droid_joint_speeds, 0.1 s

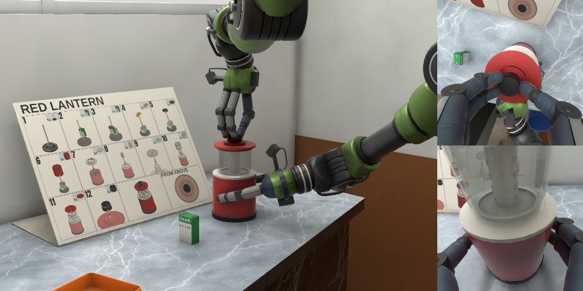R joints 7 0 55 96 -57 -21, 569 -145 716, 93 19 -31, 20 -98 1, 89, tips 0 -53 145, 12 53 147, -12 53 147. L joints -35 36 55 21 -71 133, 578 -146 850, -4 18 -98, 20 -96 -19, 22, tips 0 20 145, 12 -18 146, -12 -19 146. Torso joints 647. Base. Camera -336 787 1095, 70 -68 -21, -69 -72 0

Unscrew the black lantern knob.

[0.00, 0.00, 0.00, 0.00, 0.00, 0.00, 0.41, 0.000, 0.000, 0.000, 0.000, 0.000, 0.000, 0.000, 0.000, 0.000, -0.05, -0.04, 0.07, -0.61, 0.16, 1.27, 0.95, 0.000, 0.000, 0.000, 0.000, 0.000, 0.000, 0.000, 0.000, 0.000, 0.000, 0.000, 0.000, 0.00]
